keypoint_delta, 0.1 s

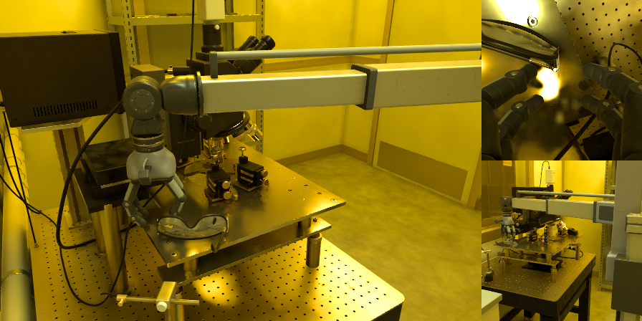R -178 392 660, 0 100 0, -99 0 -11, 45, tips 18 -32 148, 18 29 147, -18 29 146, -18 -29 147. Camera 1406, 0 38 92, 100 1 0

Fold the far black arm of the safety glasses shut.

R500500505495500500504500500t500502499i500501500m500500500r500500500
